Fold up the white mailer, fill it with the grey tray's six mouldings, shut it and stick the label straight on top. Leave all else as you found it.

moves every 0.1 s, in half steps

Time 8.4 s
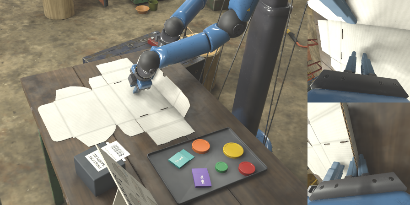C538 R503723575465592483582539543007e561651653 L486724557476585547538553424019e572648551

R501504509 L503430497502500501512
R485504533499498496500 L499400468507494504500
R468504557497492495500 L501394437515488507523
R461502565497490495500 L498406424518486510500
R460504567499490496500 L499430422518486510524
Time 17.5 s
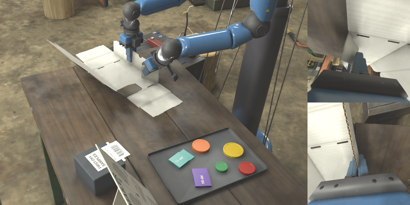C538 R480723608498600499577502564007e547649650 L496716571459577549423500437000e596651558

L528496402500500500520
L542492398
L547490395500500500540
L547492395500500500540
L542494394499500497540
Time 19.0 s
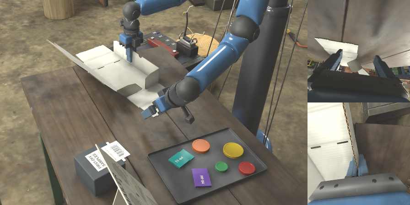C538 R480723608498600499577502564007e547649650 L506715512459577550422500437094e581648540

R501488504487498488500 L501534477500498500500
R499480504482498484500 L491536489
R497480503484498485500 L481532509
R499488502490500491500 L472518523500500500500
R502496501495500494500 L468506530502500501500
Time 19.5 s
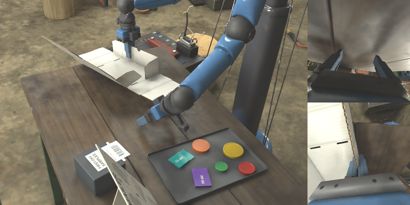C538 R480718608508599487576502565007e546649651 L501724512459576550423500436094e576646536

R502500501 L465500533503500503500
L460496534506500506500
L451478537518500516500
R500502500501500498500 L442458538528500523500
R503506499506500502500 L441452542532500527500
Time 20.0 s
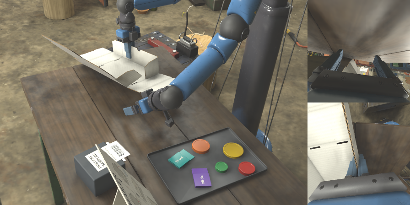C538 R480719609508599487576502565007e546649651 L489719522451564559423500437094e570644534

R503512499508500507500 L443458547528500523500
R503516499510498507500 L447478555519498514500
R504514495510496507500 L451492562510498507500
R504514495510498507500 L472480556505498506500
R503514497510498509500 L498458541505498506500
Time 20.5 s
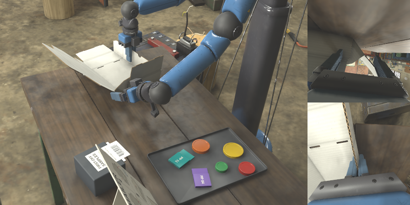C538 R480723608500600498577502563007e547649650 L477710537444547568423500436094e565643536

R504508499 L525450541508500507500
R506508500506494502500 L543452545510500509500
L546466548507496511500
R504508501 L537482549503488509500
L506504548495468509500
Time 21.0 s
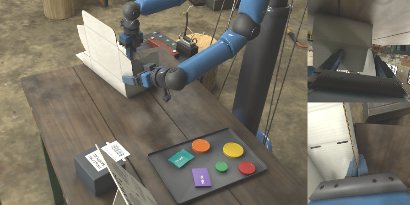C538 R480723608498600499576502565007e548649650 L486701549435539565428497430094e585650550

L479522542487450507500
L482524526488444492500
L491520514492442479500
L499514502494452477500
R503508499502498501500 L505508497497464482500
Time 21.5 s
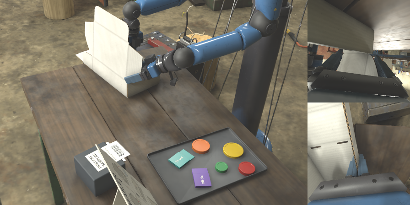C538 R480723608498600499576502565007e548649650 L483705554419551529465496407094e603651560

L505506497497468482500
L506508500498468480500
L506506500500470481500
L507506498499470483500
L509506499500470481500
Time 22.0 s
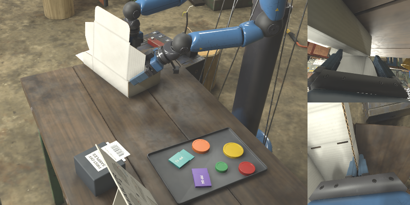C538 R480723608498600499576502565007e548649650 L485706554423564506493500400094e607651559

L511508499500468479500
L513512500503458471500
L518514503507448463500
L519514506509444457500
L519518508511444457494
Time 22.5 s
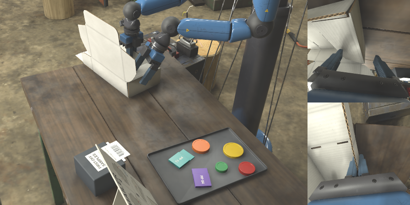C538 R480723608497600499576502565007e548649650 L490709556453586481540502408094e599651558

L511538504510448468500
L501562496509454478464
L498572493513472477500
L498570493518490476500
L499546496511498485500
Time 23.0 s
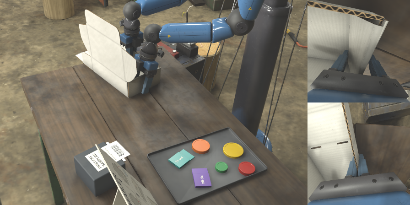C538 R480723608497600499576502565007e548649650 L491725555479596483564500423058e581650560

L501516498504500493500
L501500498501500498500
hold
hold
hold
L498500499500500500460
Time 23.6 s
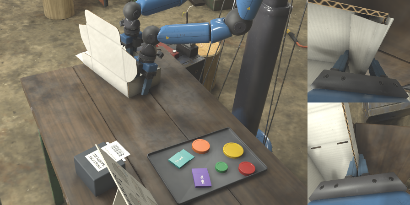C538 R480723608497600499576502565007e548649650 L491725555480597483564500423058e580650559

L498500499500500500460
L500500500500500500460
hold
L501500498500500500460
L502502494498500499467
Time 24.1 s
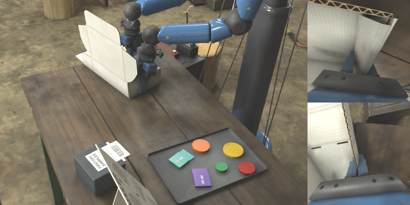C538 R481723607497600499575503566007e548649650 L490725556480597484564501423029e580650559

hold
hold
L492504504494502506500
L485508500486502519500
L484514497480502525509
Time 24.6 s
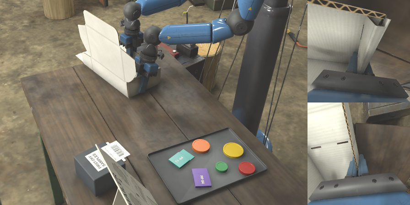C538 R480723608497600499576502565007e548649650 L491725554476595479565500424013e581650560

L485520495480502523500
L488526498486502517500
L492532500
L494534500493500508507
L496536501
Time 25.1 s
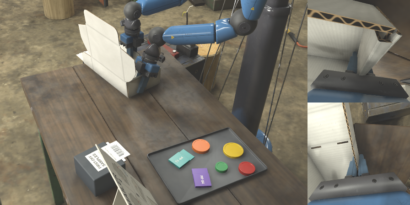C538 R481723608497600499576503565007e548649650 L489725554468591474564500423014e583650560

L496526501
L496508501494500505500
L497496501495502503490
hold
L495496503
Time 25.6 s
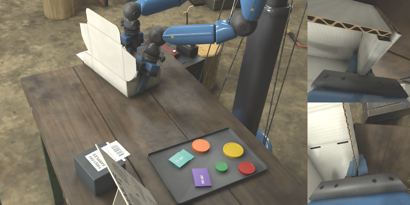C538 R481723608498600500576502564007e548649650 L489725553468591473564499423013e585651560

hold
hold
hold
R497506497501500498515 L497500503
R495498496496502499518
